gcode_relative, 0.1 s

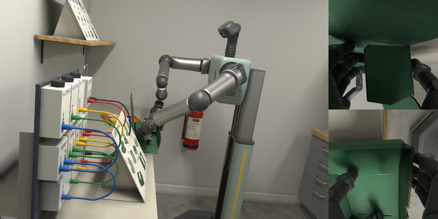R 459 -78 912, 11 -10 -99, -99 -2 -11, 79, tips 0 -51 145, 23 46 147, 0 46 146, -23 46 147. L 547 83 884, 16 -82 -55, 98 20 -2, 82, tips 0 51 145, 23 -52 145, 0 -48 146, -23 -48 147. Base. Camera 579 1816 1451, -9 -97 -21, -99 6 13

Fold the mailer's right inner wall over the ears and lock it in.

T1 G91 G1 X2.2 Y-0.3 Z0.1 A0.0 B0.0 C0.0 S78.1
T1 M100 (thumb) 0.0 1.4 0.9
T2 G91 G1 X-1.1 Y-0.3 Z0.0 A0.0 B0.0 C0.0 S78.4
T2 M100 (thumb) 0.0 -1.1 0.0
